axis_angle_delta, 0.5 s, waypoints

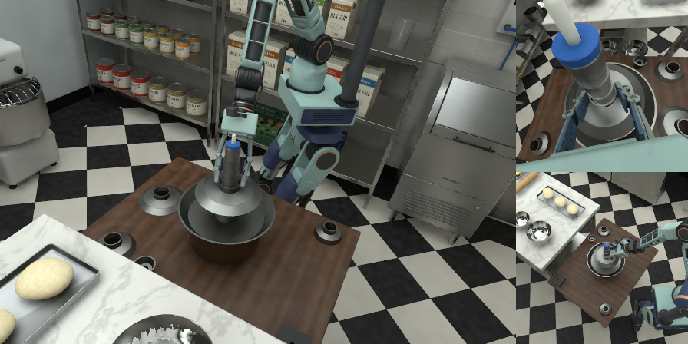R 372 426 241, 21 62 -75, 95 -31 2, 58. Base. Camera 537 1191 866, -24 -76 -60, -97 21 12

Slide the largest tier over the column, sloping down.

position: -0.1 0.0 -1.3; gripper: 4.6
